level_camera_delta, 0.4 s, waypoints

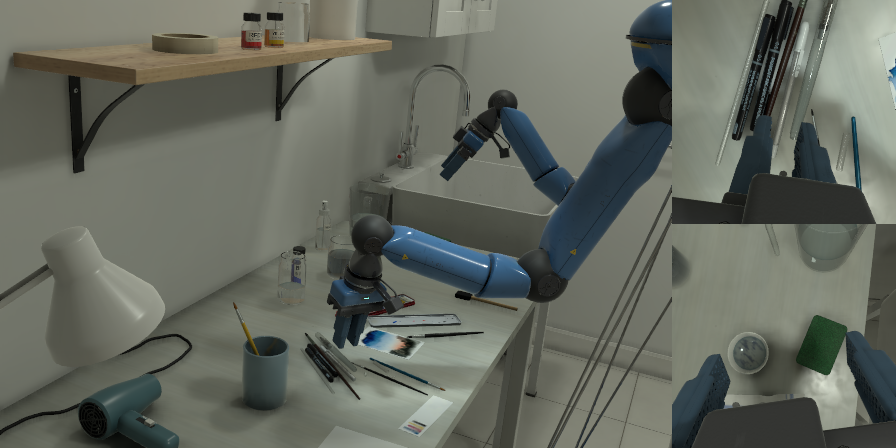R 327 470 1947, -54 84 9, 17 0 99, 94. L 58 648 1280, -14 98 14, 86 5 52, 21. Camera 716, 2 31 95, 100 -6 0

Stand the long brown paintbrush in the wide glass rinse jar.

R500500500 L510503435484513486500
